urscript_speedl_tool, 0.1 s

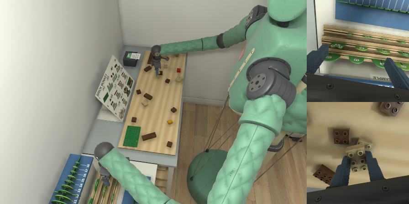R 16 1282 1407, 0 100 0, 19 0 -98, 31. L -213 1083 458, 0 100 0, -23 0 -97, 110. Base. Camera 2112, -1 77 64, 100 1 0

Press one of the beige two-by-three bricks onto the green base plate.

speedl(in_tool([-0.111, 0.223, 0.004, 0.02, 0.02, 0.20]), a=5) # right
rq_move(207) # right
speedl(in_tool([-0.002, 0.003, 0.003, 0.00, 0.00, 0.00]), a=5) # left
rq_move(0) # left
set_base([0.000, 0.000, 0.00])
